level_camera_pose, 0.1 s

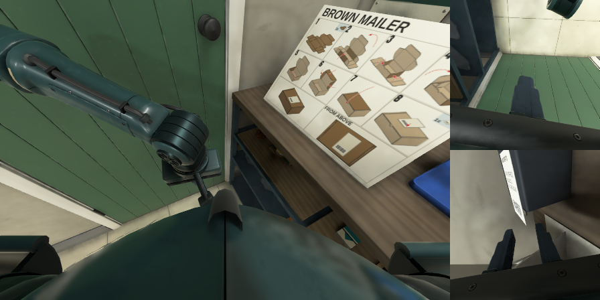R 405 237 527, -45 31 84, 15 95 -28, 32. L -71 353 193, -5 97 22, -97 0 -24, 0. Base. Head 0 50. Camera 1126, 0 77 64, 100 0 0
R601559382455531584515595472032 L482588298495597522403500476000 B500500500 E500500

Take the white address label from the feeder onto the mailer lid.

R601560383455531584514595472032
